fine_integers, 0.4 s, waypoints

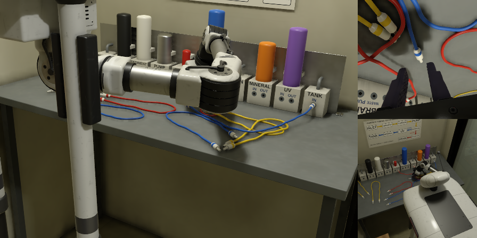R 720 -83 65, 25 43 -87, -87 50 -1, 30. Base. Camera -470 -717 479, 81 46 -36, 51 -86 4
71972,-8346,6544,-13386,23090,3467,3031,0,0,0

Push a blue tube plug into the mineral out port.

72408,-6852,2303,-14014,22783,3690,2631,12,0,2
